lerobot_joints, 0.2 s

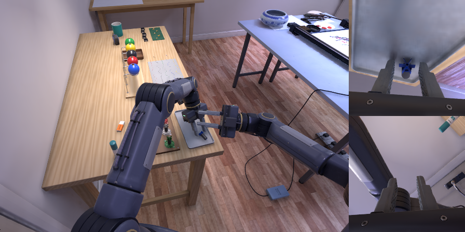R joints 13 79 52 69 24 61 23, 502 154 223, -34 94 4, -63 -19 -75, 29. L joints 3 70 -13 46 17 81 50, 602 174 27, -24 -44 -86, 88 -48 0, 36. Torso joints 509. Camera 47 36 723, 62 30 -73, 44 -90 0
{"right_j1.pos": 12.5, "right_j2.pos": 79.3, "right_j3.pos": 52.2, "right_j4.pos": 68.9, "right_j5.pos": 23.6, "right_j6.pos": 60.7, "right_j7.pos": 22.8, "right_grip.pos": 26, "left_j1.pos": 2.7, "left_j2.pos": 69.6, "left_j3.pos": -13.1, "left_j4.pos": 46.1, "left_j5.pos": 17.1, "left_j6.pos": 80.6, "left_j7.pos": 49.6, "left_grip.pos": 33, "t1.pos": 509.1}

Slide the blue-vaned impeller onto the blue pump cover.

{"right_j1.pos": 12.5, "right_j2.pos": 79.3, "right_j3.pos": 52.2, "right_j4.pos": 68.9, "right_j5.pos": 23.6, "right_j6.pos": 60.7, "right_j7.pos": 22.8, "right_grip.pos": 26, "left_j1.pos": 2.6, "left_j2.pos": 69.9, "left_j3.pos": -13.0, "left_j4.pos": 46.8, "left_j5.pos": 17.1, "left_j6.pos": 79.6, "left_j7.pos": 49.5, "left_grip.pos": 33, "t1.pos": 509.1}
